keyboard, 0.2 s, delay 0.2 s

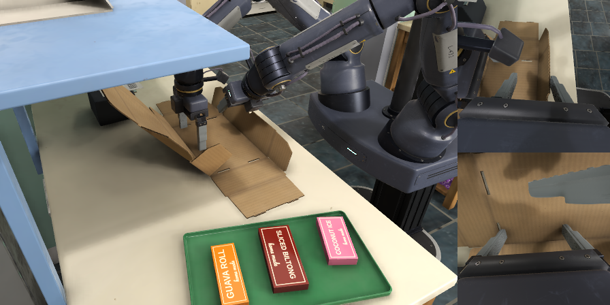R -100 527 830, -1 100 -1, 47 0 -88, 110. L 10 465 868, -36 71 61, 88 6 46, 64. Base. Camera 542, -1 58 82, 100 1 0

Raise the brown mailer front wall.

L> d3 f4 s35 x1
